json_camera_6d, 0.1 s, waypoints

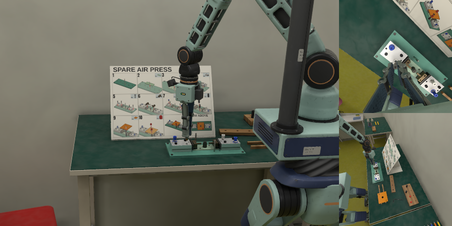R 64 65 1536, -2 95 33, 43 -28 85, 11. Base. Camera 649, 3 -94 -33
{"arm": {"position": [0.064, 0.065, 1.536], "rotation": [-0.900, -0.160, 0.405, 0.435, -0.284, 0.855], "gripper": 0.011}, "base": [0.000, 0.000, 0.000]}

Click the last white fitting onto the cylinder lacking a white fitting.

{"arm": {"position": [0.064, 0.067, 1.537], "rotation": [-0.900, -0.171, 0.401, 0.435, -0.288, 0.853], "gripper": 0.000}, "base": [0.000, 0.000, 0.000]}
